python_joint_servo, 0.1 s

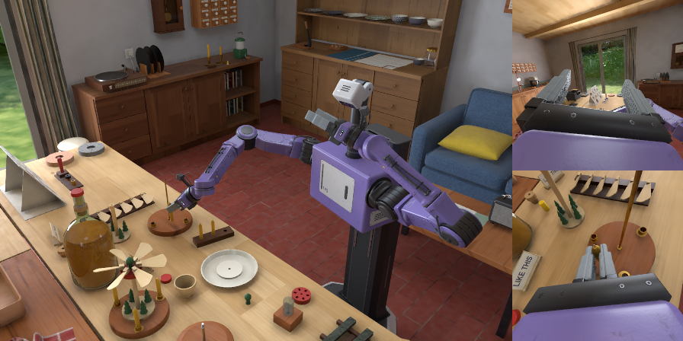R joints 105 46 62 86 22 89 72, 676 -396 865, 52 -58 -63, -74 -68 0, 13. L joints 152 78 86 133 93 14 22, 331 97 1369, 47 -81 34, -78 -57 -27, 94. Torso joints 624. Base. Camera 1132 1113 1852, -44 -77 -47, -86 50 -1
right.servo_j([1.833, 0.810, 1.079, 1.497, 0.392, 1.548, 1.258])
right.gripper.move(0.013)
left.servo_j([2.647, 1.357, 1.507, 2.320, 1.623, 0.247, 0.389])
left.gripper.move(0.094)
torso.move(0.624)
base.move(0.000, 0.000, 0.000)

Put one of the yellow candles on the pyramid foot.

right.servo_j([1.806, 0.770, 1.093, 1.431, 0.406, 1.516, 1.258])
right.gripper.move(0.009)
left.servo_j([2.647, 1.357, 1.507, 2.321, 1.625, 0.246, 0.387])
